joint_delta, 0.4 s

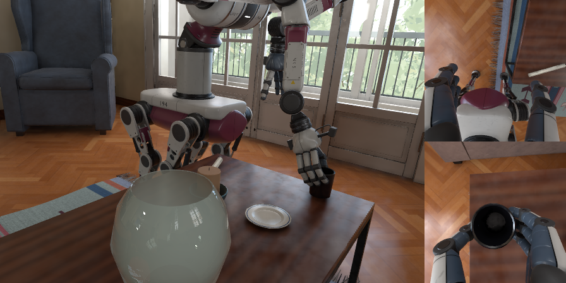R joints 129 -11 -11 85 -12 25 115, 736 -221 59, 50 2 -86, 3 -100 -1, 56, tips 0 -40 145, 23 31 147, 0 34 147, -23 29 146. L joints 139 2 61 119 85 60 26, 460 -35 247, 0 0 -100, 0 -100 0, 126, tips 0 76 145, 23 -74 147, 0 -74 147, -23 -74 147. Torso joints 7. Camera 1004 -1091 424, -59 75 -31, 78 63 5

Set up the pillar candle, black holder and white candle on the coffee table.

R584499499602487513524485t500511499i500493499m500491499r500497500 L496499498497500499498500 T502
